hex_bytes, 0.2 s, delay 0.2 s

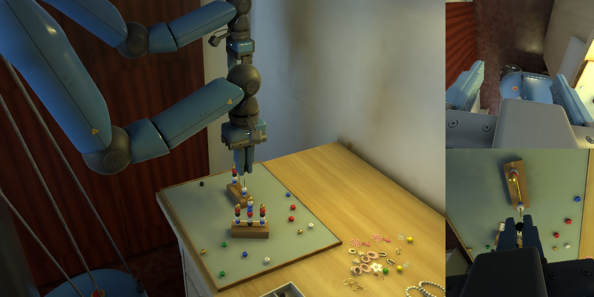R 34 574 866, 0 100 0, 91 0 41, 12. L 37 498 1265, 0 100 0, 37 0 -93, 94. Base. Camera 695, -1 51 86, 100 3 0

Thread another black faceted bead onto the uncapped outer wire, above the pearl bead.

7FF80282E800800800E95800800800800800800000800800800
